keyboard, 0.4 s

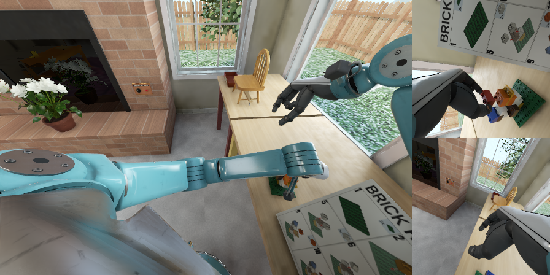R 210 239 322, -37 93 1, 2 0 100, 27, tips 15 18 125, 16 75 126, 6 43 74. L 324 430 251, 7 85 52, -99 0 13, 15, tips 15 -26 125, 15 -67 125, 7 -45 63. Base. Head 36 46. Camera 585, 0 72 69, 100 0 0

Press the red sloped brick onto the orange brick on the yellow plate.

R> x1 L> d4 f14 s4 x15
